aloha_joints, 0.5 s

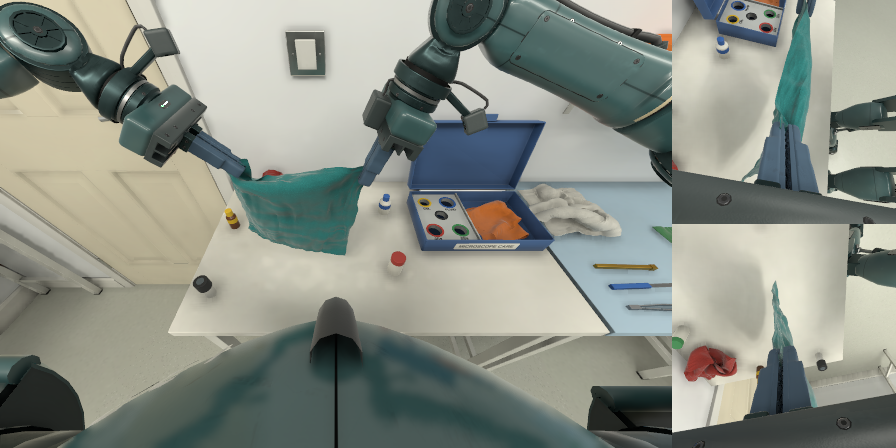R joints 97 35 -75 107 108 -87 -16, 409 -49 270, -1 36 -93, -100 -1 1, 2. L joints 125 64 -115 110 142 -61 124, 411 156 286, 0 -72 -70, -100 0 -1, 2. Torso joints 343. Base. Head 0 48. Camera 108 0 489, 67 0 -74, 0 -100 0
[2.176, 1.111, -2.001, 1.928, 2.485, -1.071, 2.169, 0.02, 1.690, 0.617, -1.302, 1.861, 1.878, -1.513, -0.275, 0.02, 0.343, 0.000, 0.000, 0.000, 0.000, 0.838]

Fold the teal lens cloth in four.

[1.995, 1.231, -1.953, 1.921, 2.748, -0.976, 1.864, 0.01, 1.689, 0.617, -1.302, 1.861, 1.878, -1.513, -0.277, 0.00, 0.343, 0.000, 0.000, 0.000, -0.002, 0.836]
